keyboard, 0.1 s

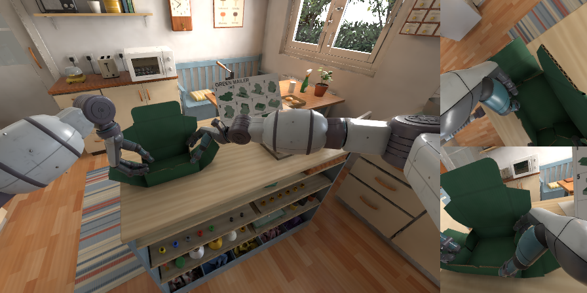R -120 474 582, -67 71 -22, -28 3 96, 107, tips 25 -7 153, 30 120 155, 6 121 154. L -282 455 486, 68 69 24, 60 -72 36, 15, tips 21 -40 153, 30 -76 155, 6 -76 155. Base. Head -19 38. Camera 550, 0 61 79, 100 0 0

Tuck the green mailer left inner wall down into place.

R> f3 i2 j1 x14 L> z7
